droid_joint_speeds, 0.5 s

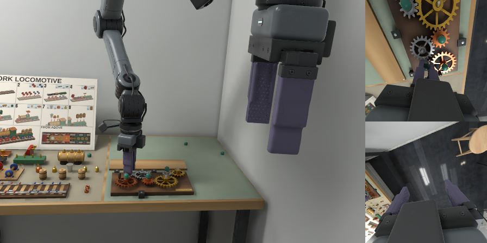R joints -6 107 -12 130 -65 2 129, 303 -438 414, 0 0 -100, 0 -100 0, 94. L joints -25 46 -53 106 -6 -55 57, 73 223 53, 0 0 -100, -24 -97 0, 14. Torso joints 768. Base. Camera 192 -791 514, 4 96 -28, 100 -2 7

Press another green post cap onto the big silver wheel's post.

[0.00, 0.00, 0.00, 0.00, 0.00, 0.00, 0.00, 0.00, 0.00, 0.00, 0.00, 0.00, 0.00, 0.00, 0.00, 0.75, 0.000, 0.000, 0.000, 0.000]
